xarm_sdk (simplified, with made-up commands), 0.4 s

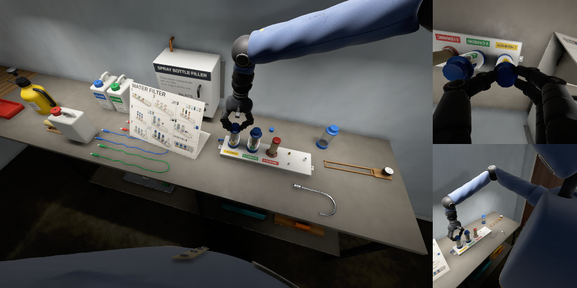R 725 99 181, 0 2 -100, -7 100 2, 33, tips 0 -26 175, 15 29 178, -15 30 178. Base. Camera 130 18 825, 58 17 -80, 28 -96 0
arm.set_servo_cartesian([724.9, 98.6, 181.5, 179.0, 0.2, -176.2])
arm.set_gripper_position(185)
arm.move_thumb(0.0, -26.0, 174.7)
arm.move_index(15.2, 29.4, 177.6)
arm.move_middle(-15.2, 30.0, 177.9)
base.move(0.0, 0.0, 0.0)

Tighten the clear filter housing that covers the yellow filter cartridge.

arm.set_servo_cartesian([723.4, 98.7, 181.1, 179.7, 0.2, -210.1])
arm.set_gripper_position(102)
arm.move_thumb(0.0, -3.9, 165.6)
arm.move_index(15.2, 9.1, 170.5)
arm.move_middle(-15.2, 8.6, 170.8)
